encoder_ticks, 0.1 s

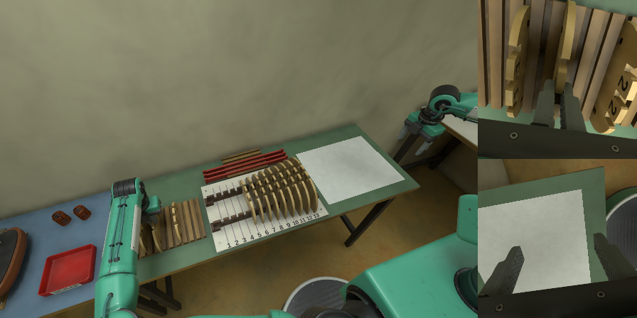R joints 132 71 -124 113 -76 91 -52, 493 -410 981, 0 0 -100, -100 1 0, 82. L joints 101 75 -103 80 94 -87 4, 566 620 886, 0 -1 -100, -1 -100 1, 8. Torso joints 530. Base. Camera 106 392 1646, 63 -17 -76, -31 -95 -5
3550,2855,637,3330,1184,3082,1462,82,3197,2899,871,2957,3113,1053,2094,8,530,0,0,2048

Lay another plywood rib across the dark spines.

3550,2855,637,3330,1184,3082,1462,82,3197,2899,872,2957,3113,1052,2094,7,530,0,0,2048
